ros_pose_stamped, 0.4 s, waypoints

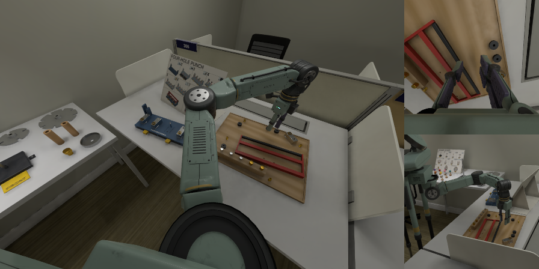R 750 -216 99, -1 0 -100, 76 -65 -1, 36. Base. Head 12 48. Camera 233 16 543, 65 14 -74, 21 -98 0
pose: {position: {x: 0.7504, y: -0.2160, z: 0.0990}, orientation: {x: -0.908, y: -0.420, z: 0.002, w: 0.002}}
gripper: {position: 0.0358}
base: {forward: 0.0000, left: 0.0000, turn_left: 0.000}
head: {pan: 0.208, tilt: 0.838}

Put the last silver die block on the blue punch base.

pose: {position: {x: 0.7591, y: -0.3291, z: 0.0844}, orientation: {x: -0.974, y: -0.227, z: -0.001, w: -0.001}}
base: {forward: 0.0001, left: 0.0002, turn_left: 0.000}
